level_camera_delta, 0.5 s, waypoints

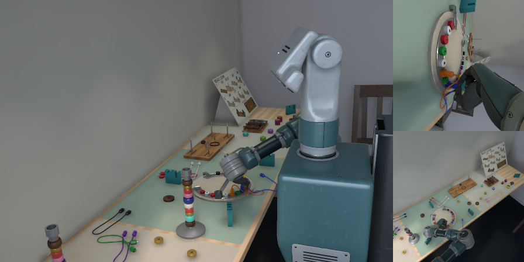R 139 660 1331, 61 68 42, -55 -2 83, 0, tips 17 39 106, 19 49 107, 7 45 63, -10 43 55, -22 42 50. Base. Camera 699, -2 32 95, 100 6 0

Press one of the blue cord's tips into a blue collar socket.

R498492498499499499500t505524483i506478481m500500500r500500500l500500500 B500501500
